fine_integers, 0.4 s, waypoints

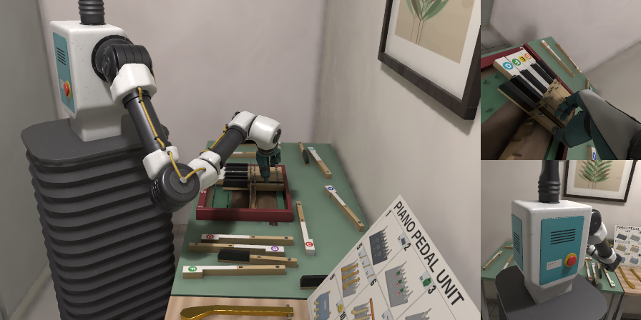R 401 -281 71, 15 -7 -99, 56 83 3, 17, tips 15 31 124, 24 62 125, 6 63 126, -10 39 64, -21 39 59. Base. Camera -349 -1190 665, 53 74 -42, 82 -57 2
40074,-28117,7097,8770,28488,-284,1685,1525,3076,12448,2364,6241,12517,614,6282,12553,-971,3937,6436,-2110,3879,5909,0,0,0

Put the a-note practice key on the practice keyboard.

42772,-33267,9374,12861,27287,-294,1918,1525,2976,12448,2364,6394,12518,613,6437,12554,-970,4033,6601,-2073,3884,5918,-7,-19,2
